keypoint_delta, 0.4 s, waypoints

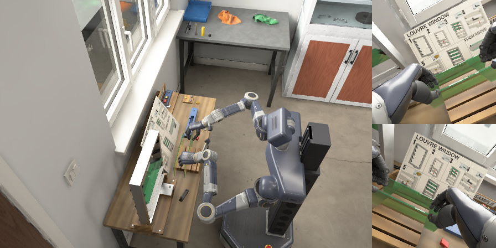R 22 1492 1213, -23 95 -22, -96 -18 20, 10, tips 15 34 124, 21 60 125, 4 59 125, -13 60 122, -28 63 109. L -14 1492 1045, -13 95 29, 96 19 -19, 10, tips 15 -34 124, 21 -60 125, 4 -59 125, -13 -60 122, -28 -62 109. Base. Camera 1617, -1 74 67, 100 1 0

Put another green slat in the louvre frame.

R501528499492499503504501501t500503500i500495500m500496500r500495500l500494500 L501528500492499501504501499t500496500i500503500m500504500r500506500l500504500 B500499500
